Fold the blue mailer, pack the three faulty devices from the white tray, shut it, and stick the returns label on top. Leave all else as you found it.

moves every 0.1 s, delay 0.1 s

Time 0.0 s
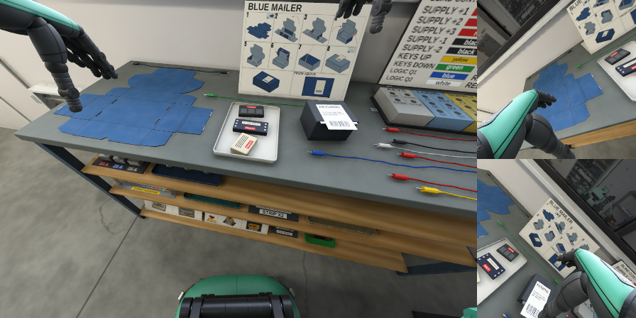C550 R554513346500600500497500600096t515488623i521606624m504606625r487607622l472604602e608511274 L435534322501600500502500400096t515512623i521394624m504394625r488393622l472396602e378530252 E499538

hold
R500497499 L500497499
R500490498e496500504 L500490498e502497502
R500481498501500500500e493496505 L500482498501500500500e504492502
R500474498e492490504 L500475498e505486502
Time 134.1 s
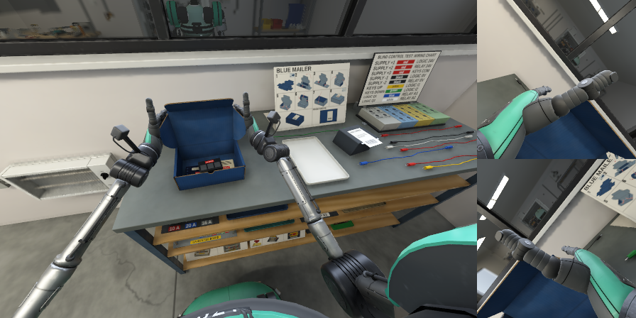C545 R489573372405500531531500595096t623519541i525633608m504639614r483645597l461624584e560602261 L455571365573501568568500427096t623481541i525368608m504361614r483355598l461377585e413595236 E488541

R484499493500517500500e434498466 L517498501500483500500e566518497
R490499497500511500500e456495479 L510498502500488500500e543509500
R496499499500505500500e481497491
R498500500i500502498
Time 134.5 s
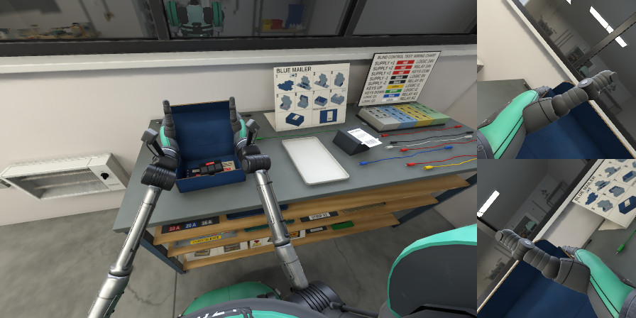C545 R484573370413500550550500587096t623519541i525634608m504639614r483645597l461624584e537602249 L461571365557500582582500443096t623481541i524367608m504361614r483355598l461377585e437603235 E488541

Ri500505495 L502500500i501501501
Ri500506494 Li501503503
Re510502505 Li501504504
Ri501505494e522503510
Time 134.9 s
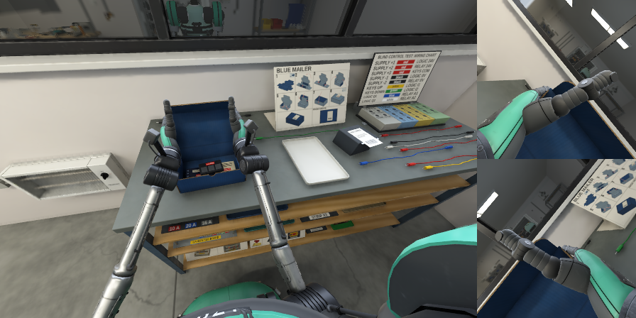C545 R483573370414500551551500586096t623519541i525637605m504639614r483645597l461624584e536602248 L461571365556500583583500444096t623481541i525367608m504361614r483355598l461377585e438603234 E488541

Ri502502497e528503513
Re528502515 Li500501500
R499500500500500500500e529501516 Li500496496
R499499500e530499517 Li499494494
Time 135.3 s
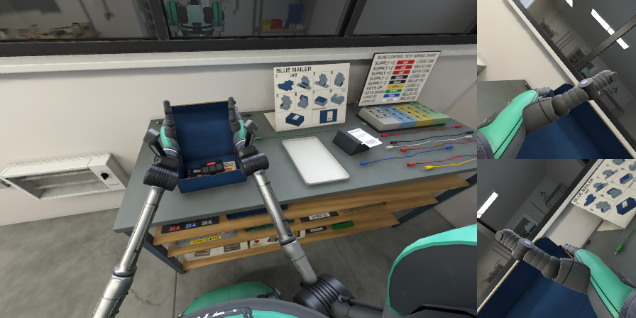C545 R483573370414500551551500586096t623519541i526639602m504639614r483645597l461624584e546604253 L461571365556500583583500444096t623481541i525370610m504361614r483355598l461377585e438603234 E488541

Re530496518
Re529494518 L501500500i500500501
R499499497e521495512 L504500498i500502503
Ri501503497e510498505 L505500498
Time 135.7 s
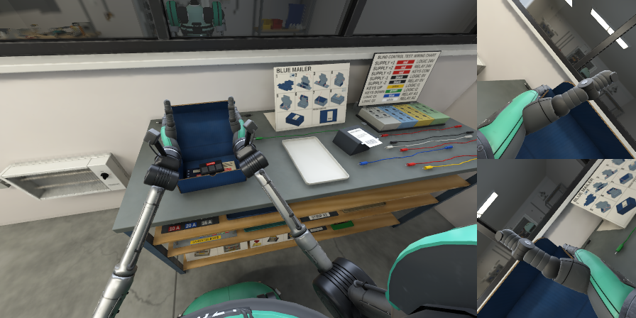C545 R483573370414500550550500586096t623519541i526639603m504639614r483645597l461624584e558602260 L461571365556500583583500444096t623481541i524364605m504361614r483355598l461377585e438603234 E488541

Li500505504
R498499499 Li501503502
R500500500500500500500 L500500500i501498498
Rr499504495 Li501494495
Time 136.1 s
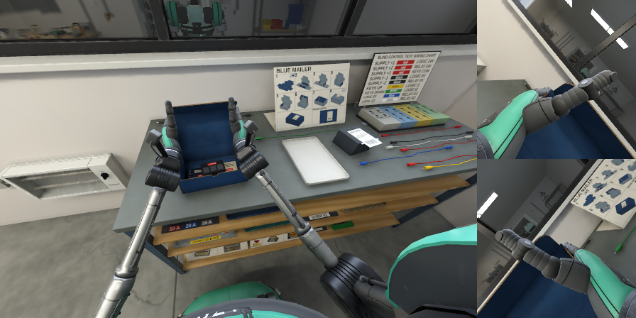C545 R483573369414500551551500586096t623519541i526643598m504639614r483646597l461624584e561602261 L462571364556500583583500444096t623481541i525368609m504361614r483355598l461377585e439603234 E488541

hold
Ri501500500r500501498 Li500496495
Ri501501499r500499502 Li499503502
Ri501501498r500499501 Li499504504
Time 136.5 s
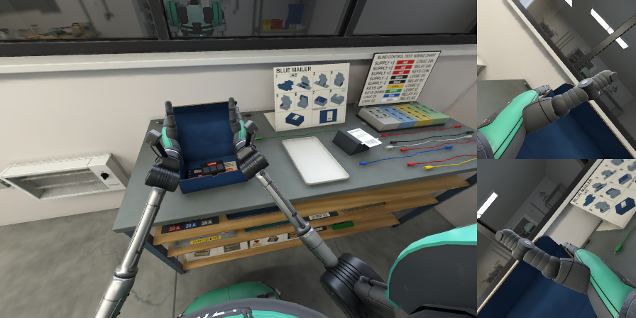C545 R483573369414500550550500586096t623519541i527642599m504639614r482648594l461624584e561602261 L462571364556500583583500444096t623481541i526363604m504361614r483355598l461377585e438603234 E488541

R497500493501500500500e502501497 L505500495501499500500e503501496
R495501484502499500500i501501498r500498502e506502492 L513501487502499501500i500502502e506503489
R496503477504499500500e509503486 L515503480504500502500i499503502e505504482
R499505474505498500500e508504479 L514506476505501502500i499505504e501503477
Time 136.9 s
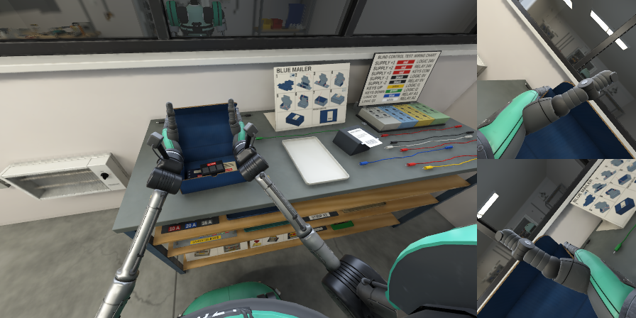C545 R483573367414500550550499586096t623519541i528643597m504639614r482646596l461624584e563602259 L463572362555500583583501445096t623481541i525364605m504361614r483355598l461377585e439604231 E488541

R500508473505498500500l500499502e505504473 L512508475505502502500i499511509e496502476
R501510474505497500500m501500500l499497503e503504471 L511510476503503502500i498511509e494501476
R501511475504496499500m501499501l498498502e505503473 L511512477502504501500i498509508e495500476
R501513476502495499500l496500498 L511514478502505501500i497507506
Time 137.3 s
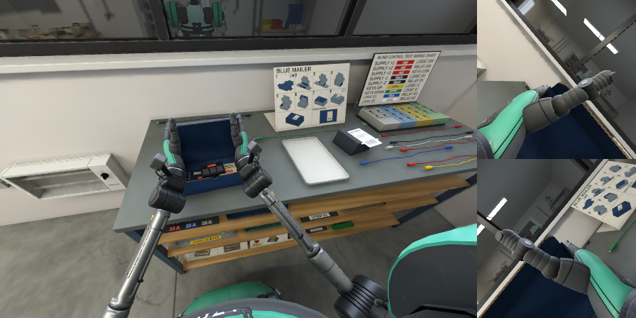C545 R485576357413496549549493587096t623519541i529645595m505641613r482645598l461623585e566604250 L466574352556496583583507445096t623481541i526365606m504361614r483355598l461377585e438605222 E488541

R502514477500493497500m499496503l497500498 L510516479499507503500i496508506
R500512483499494496500m497494504l501501499 L508513485498507504500i495511509
Rm496491506l503501500 Li494509507
Rm494490506l503501501
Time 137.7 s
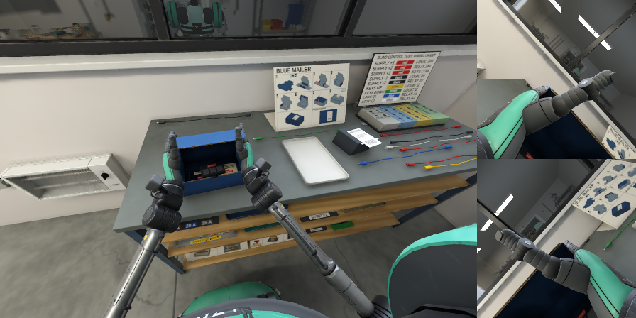C545 R488581349410499543543489589096t623519541i528645595m506641612r482645598l458623584e572603243 L467579344561499579579511440096t623481541i524366607m504361614r483355598l461377585e433604213 E488541

R494501498500498500500m493490507l502500501 Li497512509
Rm493490507 Li499507506
Rm494491507 Li501503502
R500500501500500500500i502499501m496491507l500500499 L500500501500500500500i503498498
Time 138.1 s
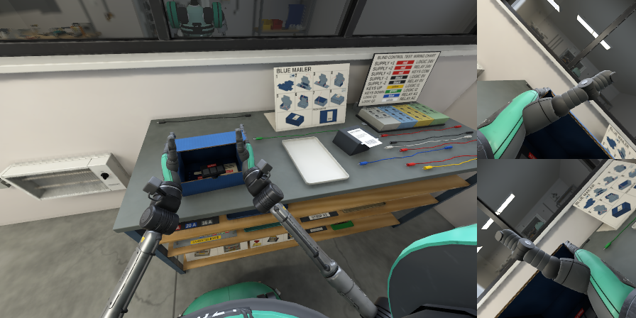C545 R488581348410499543543488589096t623519541i526645595m503639614r482645598l461624585e573603242 L467579343561499579579512440096t623481541i523367608m504361614r483355598l461377585e433604212 E488541

Rm497491507 Li503496496
Rm499493505l500500499 Li502494494
Rm501498501
Ri501502497m502502497l500500501 Li500495495
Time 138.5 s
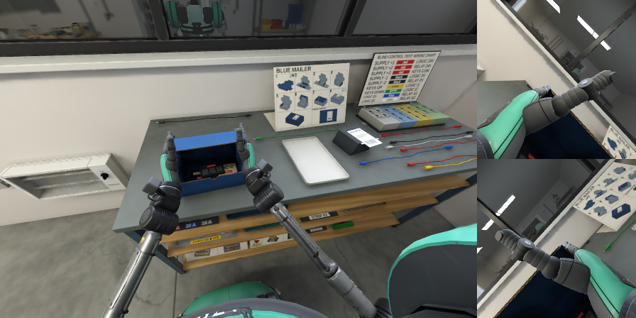C545 R489581349410499544544488589096t623519541i528643598m502635617r482645598l461623584e572603242 L466579343560499580579512440096t623481541i526363604m504361614r483355598l461377585e433604212 E488541

R498502499m503506494 L502500500i499498497
R497505495498497499500m502509492 L505504497498503501500i499499498
R496509490497495497500m500504497 L509509494496506503500i499499499
R499513487497493493500m499499501l500500499 L507512490494508506500
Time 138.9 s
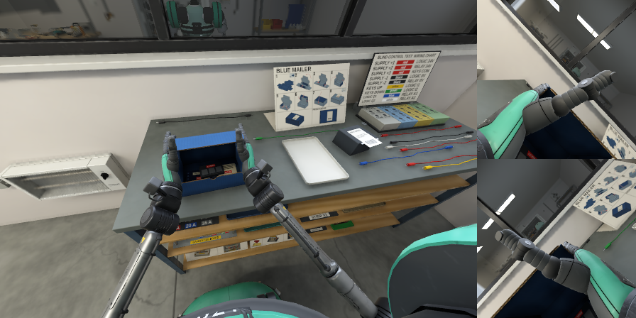C545 R488582348409500542542488590096t623519541i529643598m506641612r482645598l461623585e574603242 L467580343562500579578511439096t623481541i526359600m505360614r483355598l461377585e432603212 E488541

R502516486497492488500m499497503l500501499 L504515486493509509500i499500500m498503502
R501512491497494490500m498495505l500500499 L504512491494507508500m496506504
R499507496m497492507 L504506497m494508506
Rm495491508 Lm493511508
